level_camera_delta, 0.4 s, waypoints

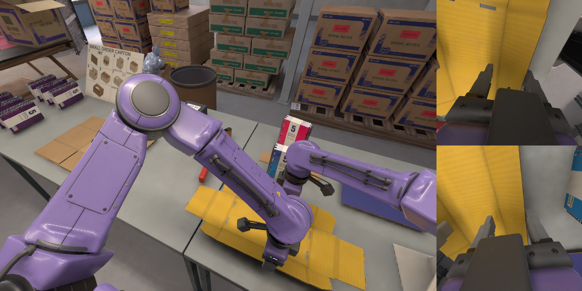R 219 587 368, -2 100 -3, 43 4 90, 62. L 145 592 212, 2 100 4, -43 4 -90, 62. Base. Head 26 43. Camera 636, 0 68 74, 100 0 0

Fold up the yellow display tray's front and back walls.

R491488484498500501498 L508486517501500499498 B500500500
